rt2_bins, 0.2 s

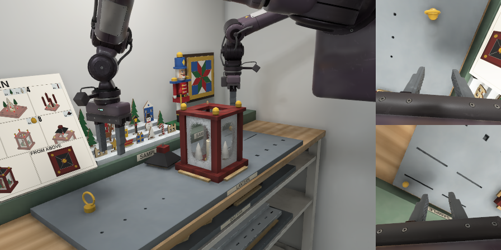R 562 -290 148, 0 1 -100, -58 81 1, 38. L 568 274 133, 0 0 -100, 98 19 0, 52. Base. Camera -83 719 391, 64 -73 -26, -76 -65 -3

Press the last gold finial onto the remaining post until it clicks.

0 151 96 110 128 127 96 167 128 128 128 128 128 128 135 128 128 128
